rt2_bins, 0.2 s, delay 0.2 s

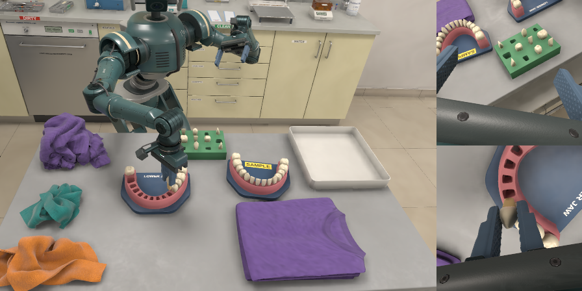R 557 -450 116, 0 -2 -100, -100 7 0, 19. L 372 73 275, 36 -82 -44, -90 -18 -39, 110. Base. Camera 1112 -986 870, -45 64 -62, 77 63 8

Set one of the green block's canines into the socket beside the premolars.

0 128 128 117 128 128 128 255 128 128 128 128 128 128 0 128 128 128
